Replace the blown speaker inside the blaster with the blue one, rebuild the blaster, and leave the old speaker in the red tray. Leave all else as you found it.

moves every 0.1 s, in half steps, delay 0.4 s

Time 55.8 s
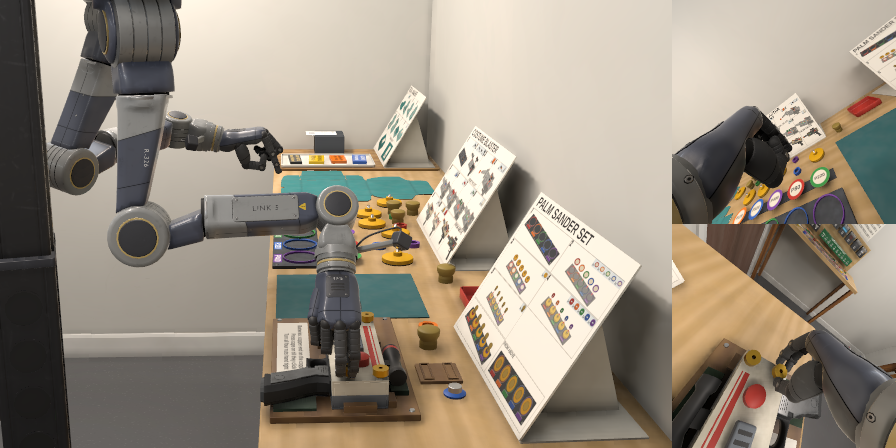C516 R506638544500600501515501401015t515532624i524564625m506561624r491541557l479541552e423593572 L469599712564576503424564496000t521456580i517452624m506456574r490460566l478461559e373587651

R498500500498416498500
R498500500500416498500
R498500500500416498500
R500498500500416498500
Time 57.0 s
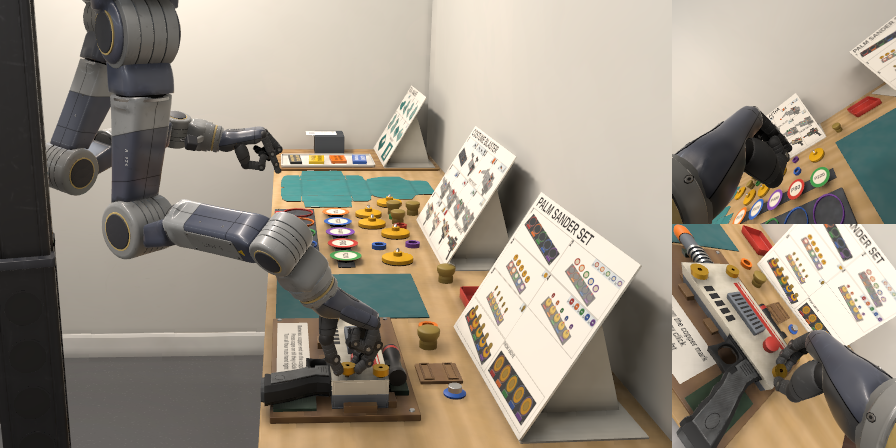C516 R506638544500600500576500564015t514533624i524564625m506562624r490543556l478541551e428593569 L469599712564576503424564496000t521456580i517452624m506456574r490460566l478461559e373587651

R496490502500406500500
R496488502500452500500
R496486500
R496484500500500500500t503514495i499491497m500496498
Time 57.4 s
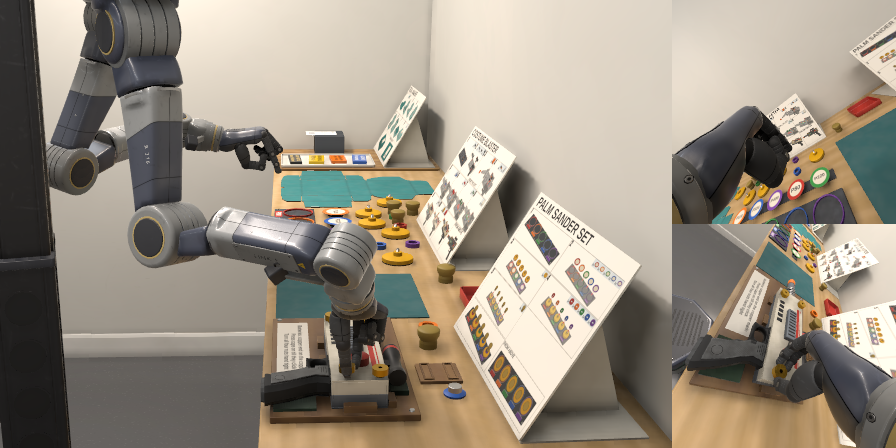C516 R506637544501600500496500600016t514532624i524564625m506561624r490543556l478541551e443588550 L469599712564577503424564496000t521456580i517452624m506456574r490460566l478461559e373587651

R498486500t503510497i499493498m500497499
hold
hold
hold
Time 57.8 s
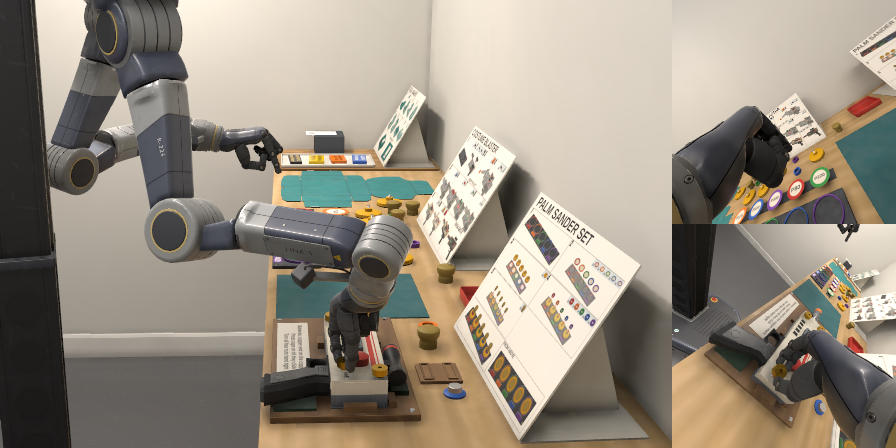C516 R506635544500600500475500597015t515532624i524564625m506561624r490543556l478541551e447586546 L469599712564576503424564496000t521456580i517452624m506456574r490460566l478461559e372587650

hold
hold
hold
hold
